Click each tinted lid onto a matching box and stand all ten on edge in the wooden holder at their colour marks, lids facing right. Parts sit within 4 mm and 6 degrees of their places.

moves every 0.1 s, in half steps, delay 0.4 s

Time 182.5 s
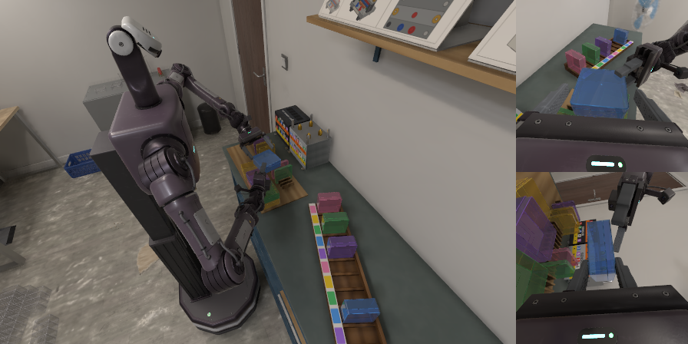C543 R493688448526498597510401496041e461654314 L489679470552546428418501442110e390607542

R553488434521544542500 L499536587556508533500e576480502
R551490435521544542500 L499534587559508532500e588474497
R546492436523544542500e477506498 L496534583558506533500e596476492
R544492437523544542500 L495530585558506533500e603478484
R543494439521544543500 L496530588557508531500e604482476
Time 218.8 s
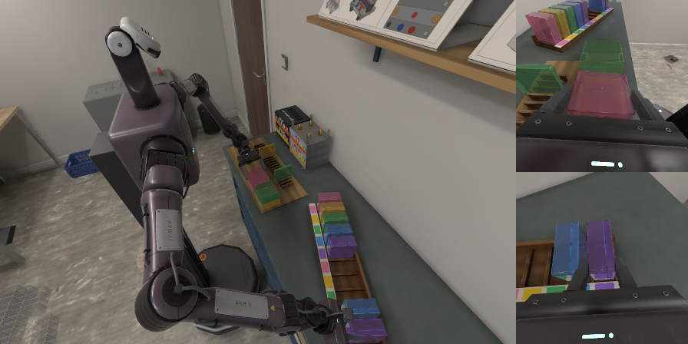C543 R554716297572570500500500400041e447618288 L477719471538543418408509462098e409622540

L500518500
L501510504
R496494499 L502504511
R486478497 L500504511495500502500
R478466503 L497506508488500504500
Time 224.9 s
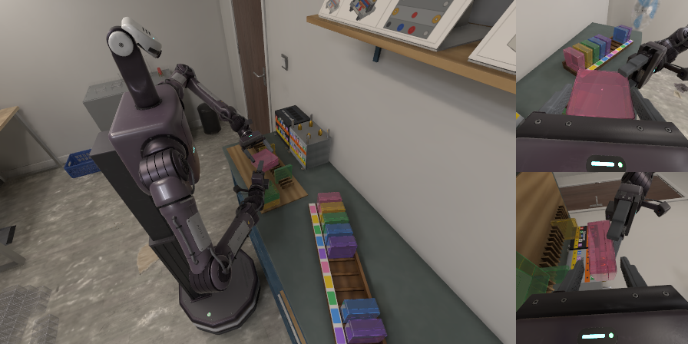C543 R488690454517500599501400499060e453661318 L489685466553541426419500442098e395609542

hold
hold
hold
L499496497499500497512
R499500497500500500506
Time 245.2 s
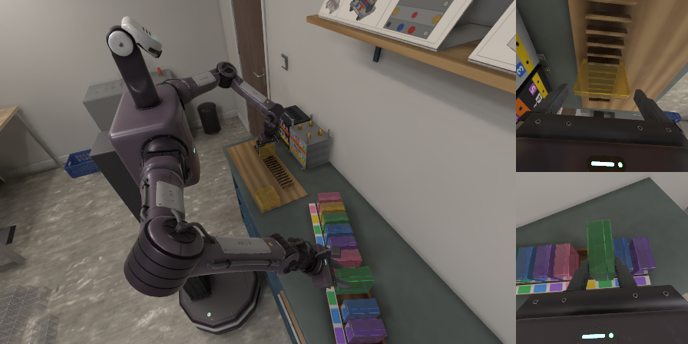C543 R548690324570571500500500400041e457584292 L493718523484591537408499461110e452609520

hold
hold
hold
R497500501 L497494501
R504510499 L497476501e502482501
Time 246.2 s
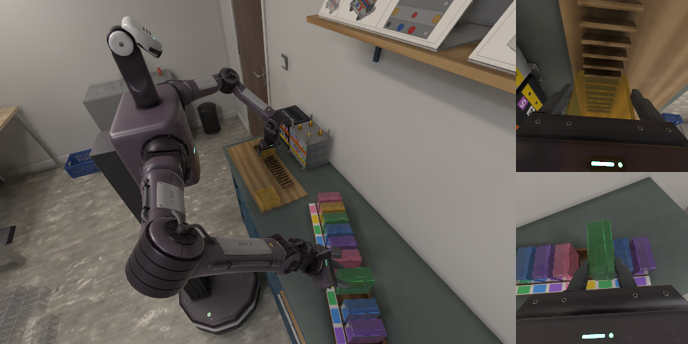C543 R550692324571571500500500400041e457589290 L493722523485591538408500461098e452608520

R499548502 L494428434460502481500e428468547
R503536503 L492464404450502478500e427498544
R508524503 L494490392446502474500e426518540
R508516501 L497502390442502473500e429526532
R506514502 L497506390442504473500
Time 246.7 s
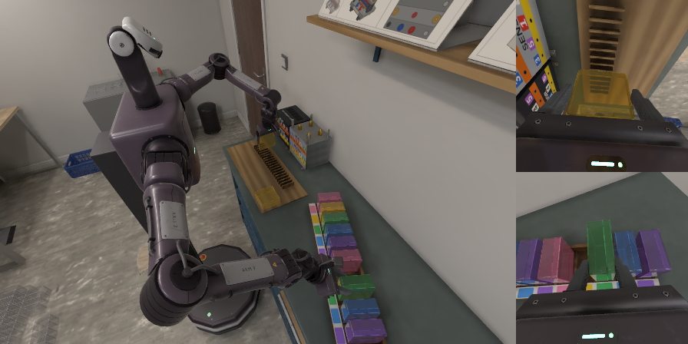C543 R552707324571570501501500400041e451613288 L493695517492597524408502462098e438595531

R499518502 L495504390442504473500
R496516501 L494504387444502473500
R496512501 L492502385444502472500
R496508501 L492502380446502472500
L491510378449502476500e503538497
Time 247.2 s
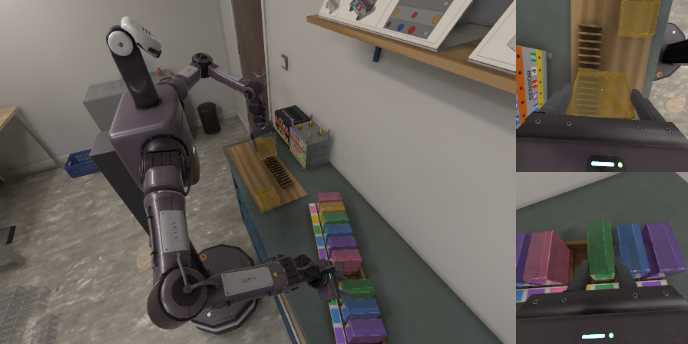C543 R554714324571570500501500400041e450623290 L492693488515595474407504463098e418602540

R496502499 L490534384456502480500
L490558397462500482500
L493584432471500485500
L492598468481500489500
L495586490489500494500
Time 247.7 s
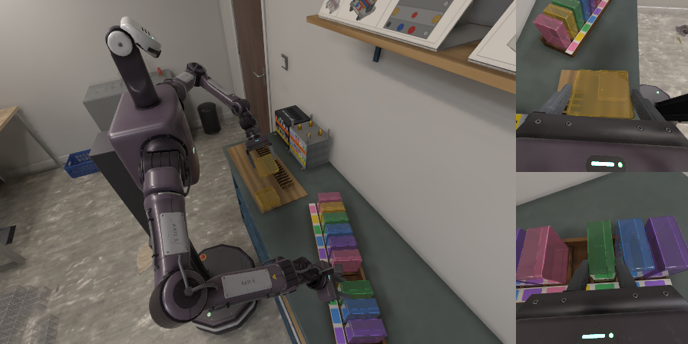C543 R554716324571570500501500400041e449625290 L490695455533566433408507462098e414613540

L494562498
L496532501
L497512501
hold
hold
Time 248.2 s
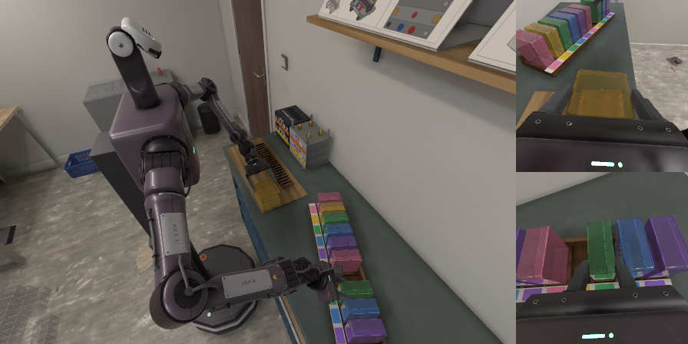C543 R554716324571570501501500400041e449625290 L489716443538548421408509461098e422629534

hold
hold
hold
L497500503
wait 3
R496502501499500502510 L498510499
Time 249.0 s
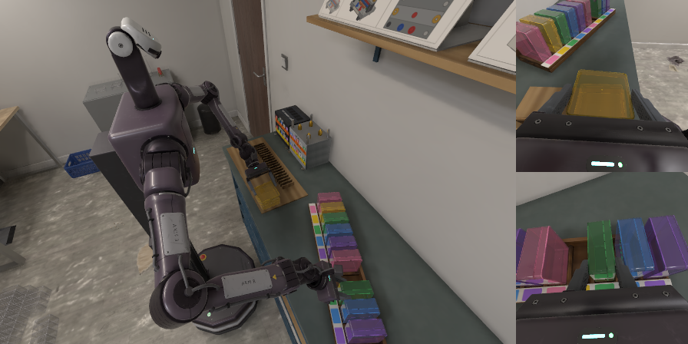C543 R554716324571570501501500400041e449625290 L489719443538548421408509461098e422630534

R496502501499500502504 L496520499
L496522499e514510490
L497518501
L500508506
L500502511
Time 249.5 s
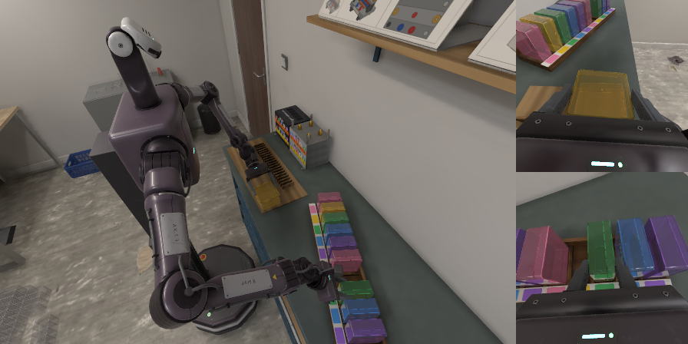C543 R554716324571570501501500400041e449625290 L489721443538548421408509461098e423631533

L500504511495500502500
R496494501 L499508508488502504500
R484482498 L499510504485502505500
R468464499499500497500 L499514502487500506500
R449446512496496492500 L499516502
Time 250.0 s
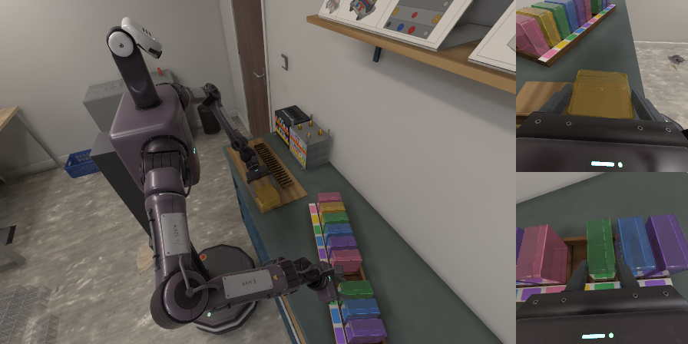C543 R554717324571571501501500400045e449625290 L489724444538548421408508461098e424632532

R433436527494488487515 L497516501499500502500
R429444557490478480500 L495520502
R434460585485470469500 L495526502506500502500
R441474594483464464500 L495530502509498503500
R451480591482462462500 L497530503
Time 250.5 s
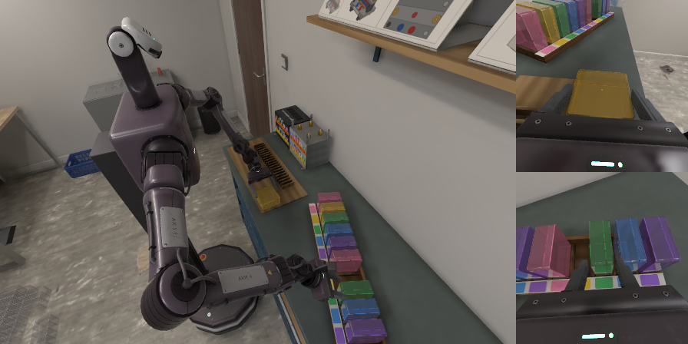C543 R546708326573568501503498400045e454603288 L490727445535541416408500461098e425637530

R456482588479462458500
R458482589479460457500 L497528503
R458484589479460457500 L497510503506500502500
R456484588479460458500 L495490502502500501500
R454484588479458458500 L495472502
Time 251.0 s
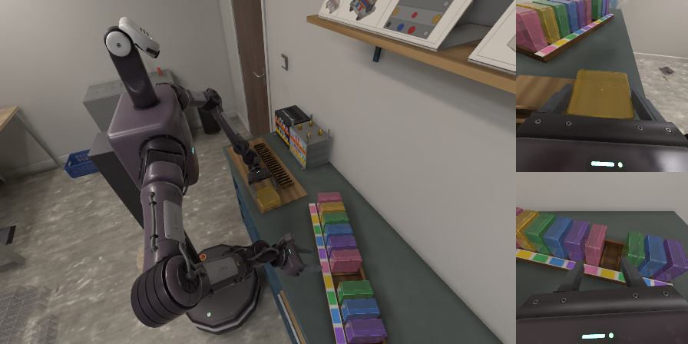C543 R529699349587545518530478407060e446617287 L490728445536540416408500461098e425637529

R451482584479458457500 L497454501500500500500
R445484582479458457500 L496436499
R445486582479458458500 L496418499e482452526
R447490583479458458500 L500402506500494500500e468446529
R450490582481458459500 L501392515500486500500e449444531
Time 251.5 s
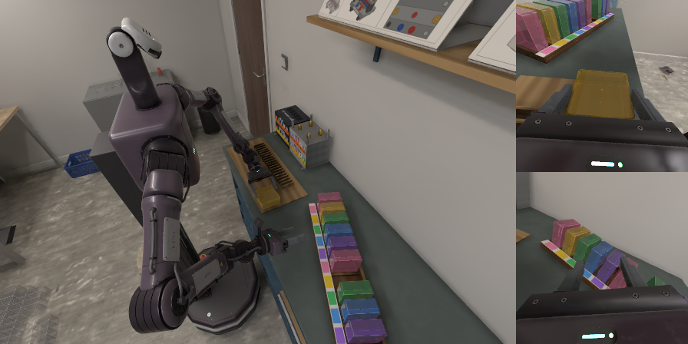C543 R517695373587516546547445431060e437633290 L490724445535541416408500461098e423634532

R447490583480458461500 L499394532498480499500e432444529
R442490585478458460500 L498402548498478499500
R441490589478460460500 L495426562498482499500
R442490592480460461500 L493450568500486500500
R448494598482460462500 L496472558500490500500
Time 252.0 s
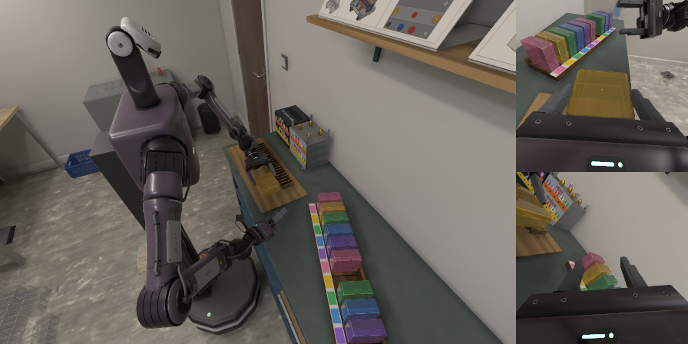C543 R503692395565497576540416462060e438639294 L490699447542541419411500454098e411619540

R455496603481462464500 L496488541
R467496603483468471500 L498496523
R480498599487476476500 L500498506501498498500
R493500578492486487500
R502500554 L497500497500500500500
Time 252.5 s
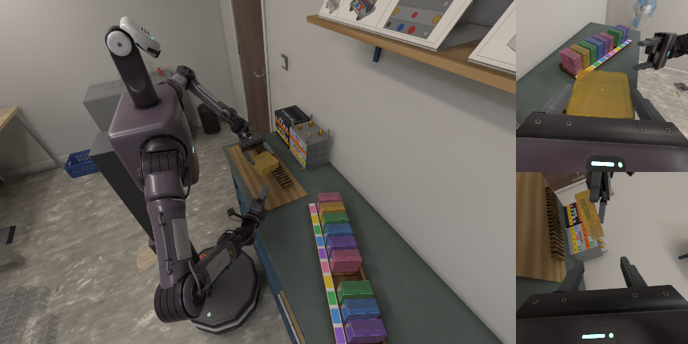C543 R488690421531495595514401490060e447645299 L489684463553541426419500442098e394611542

R501498526
R500500506 L497498497
hold
hold
hold
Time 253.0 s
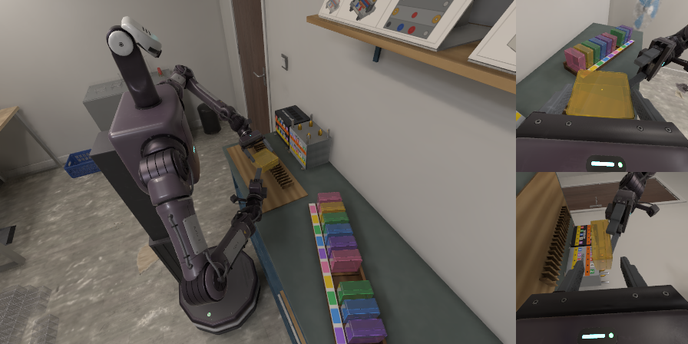C543 R485689443516499599500400499060e453654309 L489684466553541426419500442098e394610542

R499500497498500499500
hold
R499498497 L499498496
hold
hold
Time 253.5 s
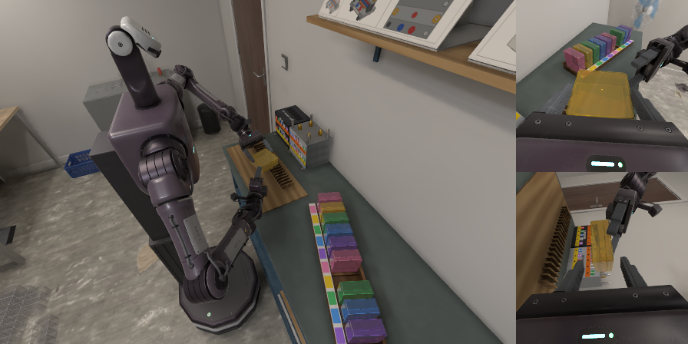C543 R485689443516500599500400499060e453654309 L489684465553541426419500442098e394610542

hold
R502500518
R506498538502500501500
R507498547
R506498543499500502477
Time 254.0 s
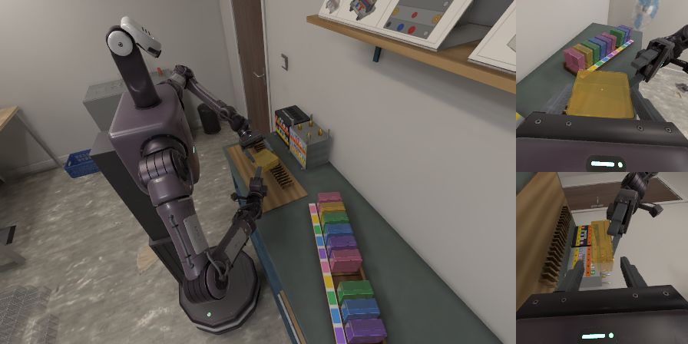C543 R485689443516500599500400500060e453654309 L489684465553541426419500442098e394611542

R504498525
hold
hold
hold
hold
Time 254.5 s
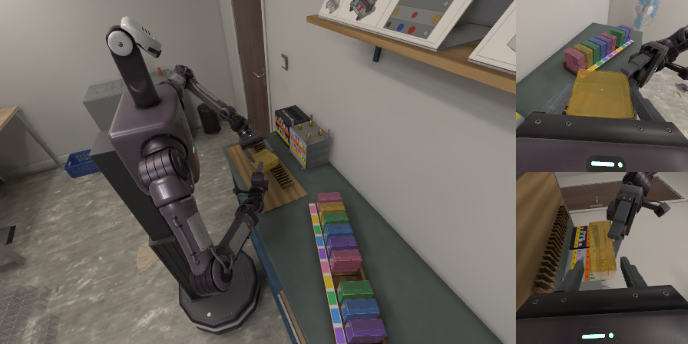C543 R488689454516500599501400500060e455660317 L489684465553541426419500442098e394611542

L498498499500500500512
hold
hold
R499500497500500500506
R499498496502500501500 L497496497
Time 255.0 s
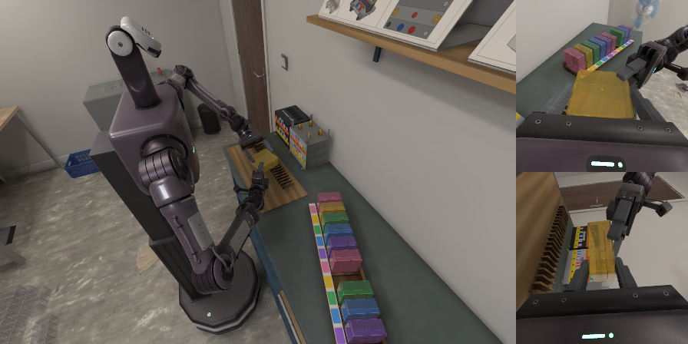C543 R487689454516500599501400500041e455660317 L489684465553541426419500442098e394611542

R507494479503504503500 L499484497
R519492458506510508500 L497466501
R532490435510518519500 L486450514
R543486416515526524500 L475442534
R549484405516532531500 L461448561
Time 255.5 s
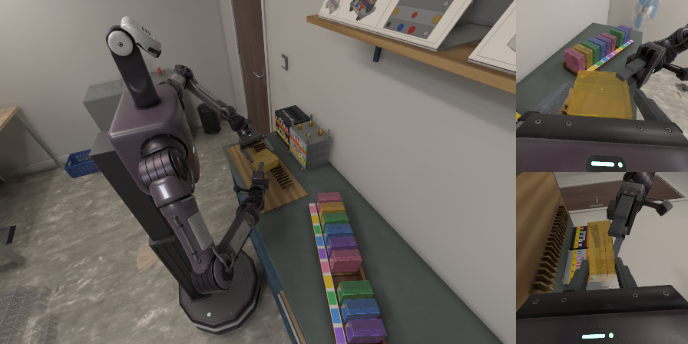C543 R488689452517500598502400499041e454659316 L489683465553541426419500442110e393610542

R551484404519536536500 L452462581
R553488404521540537500e465476466 L453474585e432486478
R553490406520540539500e468478471 L460482575
R551490410520540539500e466480475 L470486553
R549492411520542539500e469480480 L479492535
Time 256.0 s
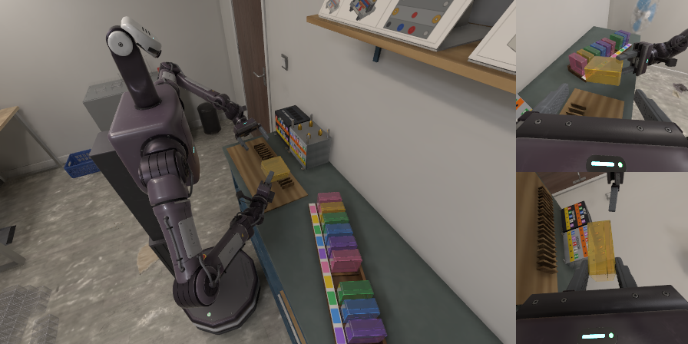C543 R500686430542495591526405483041e444653305 L481670478553541426419500441110e376603539

R547492411521544542500 L490496516
R545494410521544542500 L497498503
R542494411521542542500
R542496413521542542500
R540496412521542542500
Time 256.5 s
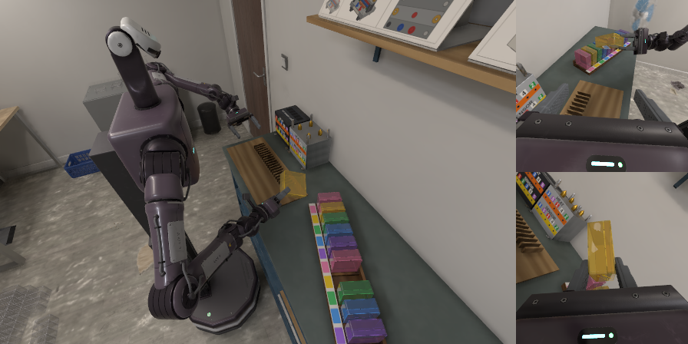C543 R514684405574503567546425452041e436646297 L474667492553541426419500442110e366602535

R538496412520542539500
R538496412520542539500
R537498413520540539500
R527498431515530531500e546420478
R517496451510520520500e541428487
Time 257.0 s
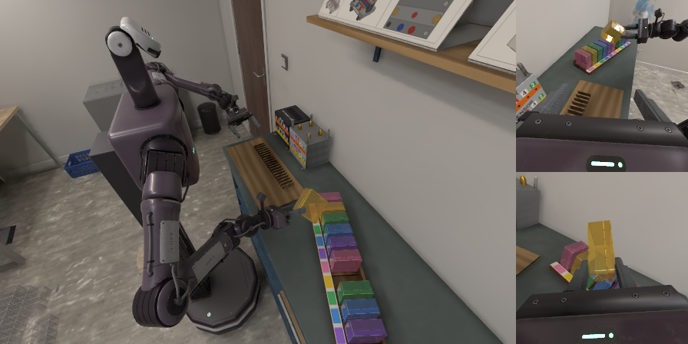C543 R526683381590525537544457422041e436636292 L474667492553541426419500442110e366602535

R515498459509518516500
R513498464507516515500
R513498464507514515500
R518498455510518519500e584356532
R527500442511524523500e537388528
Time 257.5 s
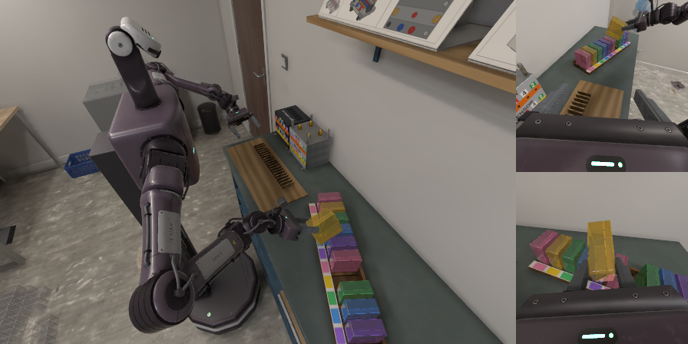C543 R533682364588545517530478407041e446616287 L474666492553541426419500442110e366601535

R530498428513526524500
R533508420514526526500
R539520420512528526500
R536532447510520519500e493548485 L497498497
R528538476507510511500e493572483
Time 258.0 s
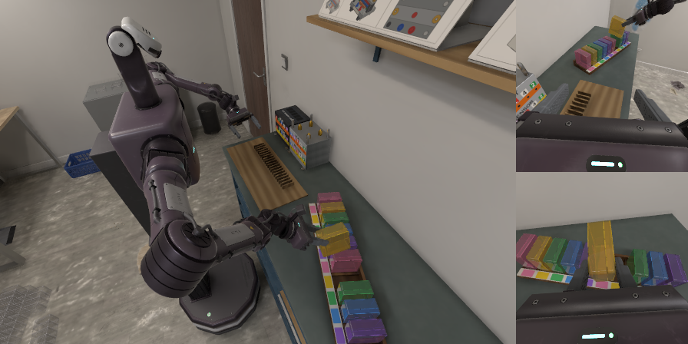C543 R540682350580560507515491402041e461585293 L475667492553541426419500442110e366602535

R513526492
R501506498499502502500
R496496501
hold
hold
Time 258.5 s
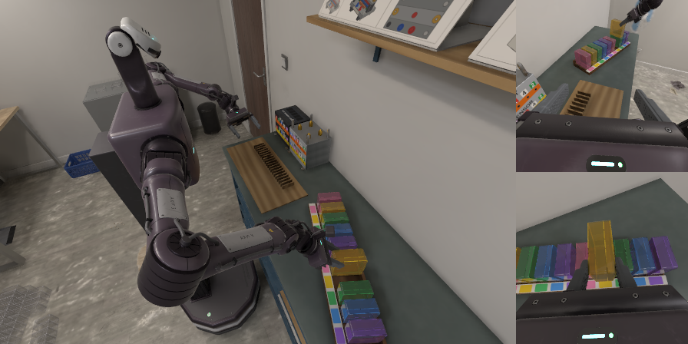C543 R549690338571571501501500400041e458594290 L475667492553541426419500442110e366602535

R498498499
hold
R502504501501500498500
R508514503
R509528499501500498500e450624486
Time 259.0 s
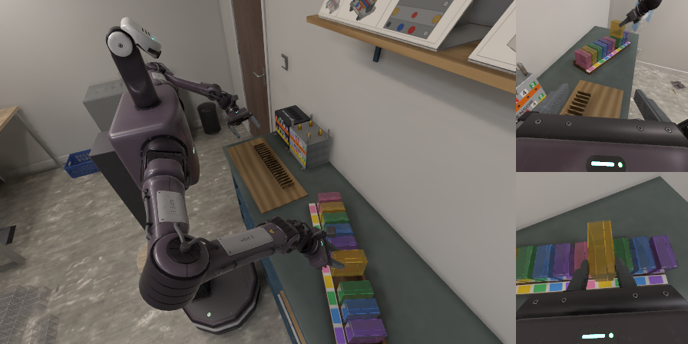C543 R548690338570571500500500400041e458595290 L474667492553541426419500442110e366602535

R508544494
R506556500
R504562501
R503556503
R504546501
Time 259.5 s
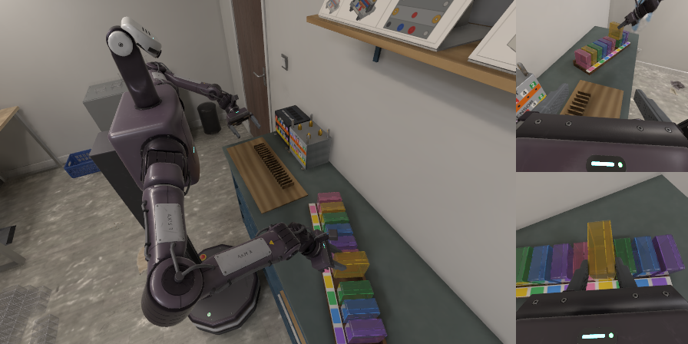C543 R551696338571570500500500400041e449617288 L474666492553541426419500442110e366601535

R504532499
R509520499
R507516498
R503516499
R498518499
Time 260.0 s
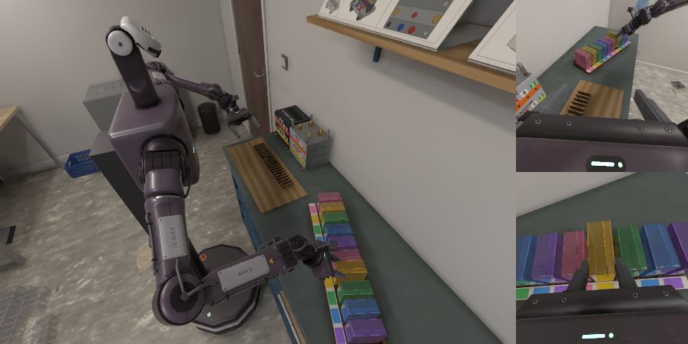C543 R553711339571570500500500400041e446633292 L474667492553541426419500442110e366601535

R497514501
R496510501
R496506499
hold
hold
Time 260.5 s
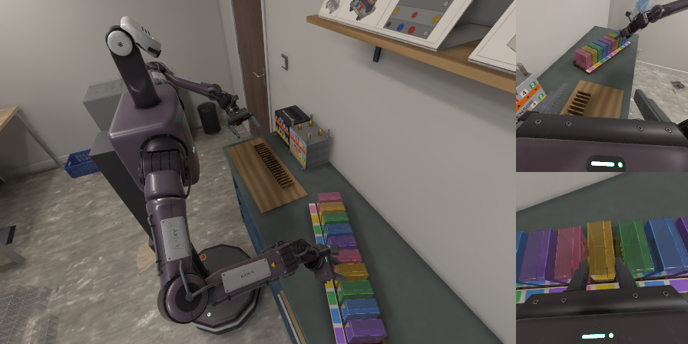C543 R554716339571570500500500400041e446638295 L474667492553541426419500442110e366601535

hold
R496500499500500500510
R496500499500500500504
hold
hold
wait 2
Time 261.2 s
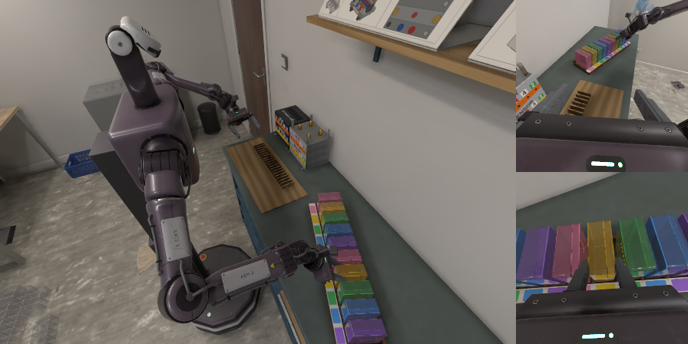C543 R554716339571570500500500400041e446638295 L474667492553541426419500442110e366601535

R494492498
R479478499
R463462497
R451448495
R445442493498500499500e524378468
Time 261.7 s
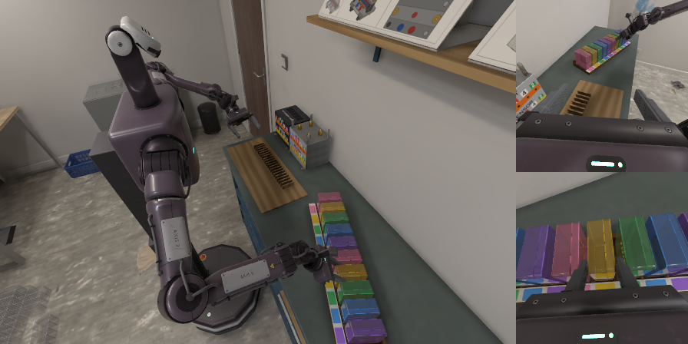C543 R553716339571570500500500400045e446638294 L474667492553541426419500442110e366601535

R451446500e560350487
R464456506e576352512 Le504502501
R474460501e565376527
R470464502e537404526
R472458496500500500540e510428519
